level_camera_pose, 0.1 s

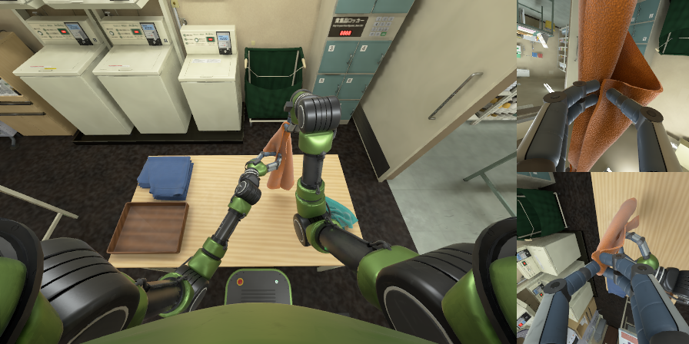R 109 445 472, -9 91 41, -1 41 -91, 0, tips 0 -11 145, 12 3 146, -12 5 147. L 77 649 489, 73 17 67, -68 9 72, 10, tips 0 13 145, 12 -13 147, -12 -14 146. Base. Head 0 57. Camera 1831, 0 85 53, 100 0 0
R527611368491591541499541409000t500500500i500500500m500500500 L519662372573517567432509572010t500500500i500500500m500500500 B500500500 E500500

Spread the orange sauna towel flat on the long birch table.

Rt500520490i500484492m500483491 L519662372573517567432509572009t500499500m500501500
